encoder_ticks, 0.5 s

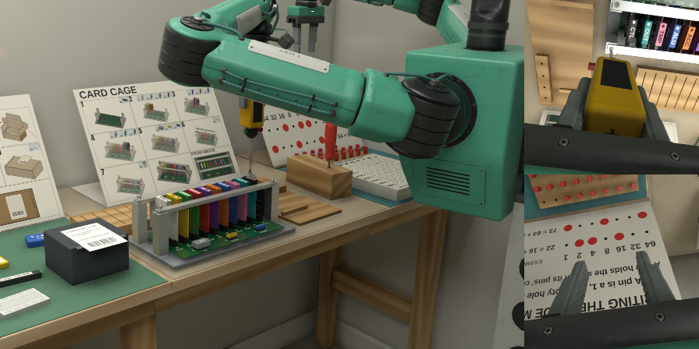R joints 122 41 -111 68 -68 100 -143, 683 -363 347, 0 0 -100, 21 98 0, 50. L joints 106 34 -86 106 -74 99 -122, 523 110 274, 0 0 -100, 27 96 0, 42. Torso joints 566. Base. Camera -332 1298 549, 54 -79 -29, -82 -58 3
3440,2509,780,2821,1273,3183,419,50,3256,2432,1070,3254,1210,3170,664,42,566,0,0,2048

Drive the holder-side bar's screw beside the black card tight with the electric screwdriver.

3440,2510,780,2822,1273,3183,419,50,3256,2434,1072,3257,1211,3171,664,32,566,0,0,2048
